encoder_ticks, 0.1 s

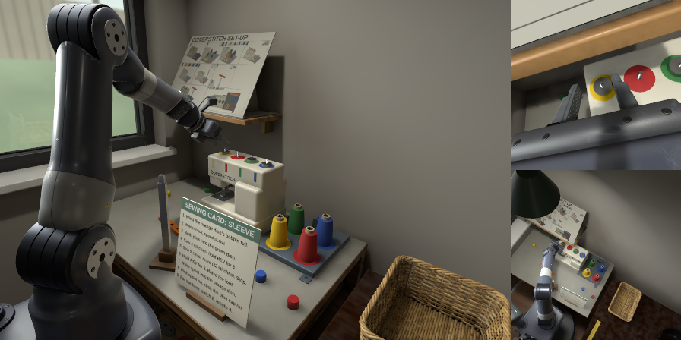R joints -29 24 86 -47 31 -119, 607 206 275, 78 0 -63, 0 -100 0, 48. Torso joints 421. Base. Camera -62 -491 520, 73 59 -33, 64 -77 4
1719,2323,3028,1516,2403,698,48,421,0,0,2048

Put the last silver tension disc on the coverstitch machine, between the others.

1679,2327,3012,1487,2436,733,48,421,0,0,2048
